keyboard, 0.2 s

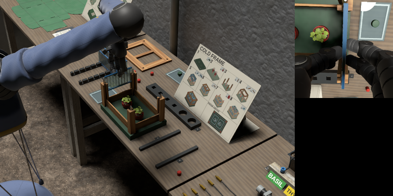R -143 1264 1845, -1 100 -1, -52 0 85, 1, tips 0 -12 176, 15 11 178, -15 12 178. Base. Camera 2237, 0 61 79, 100 1 0

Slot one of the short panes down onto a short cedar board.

> f25 x1
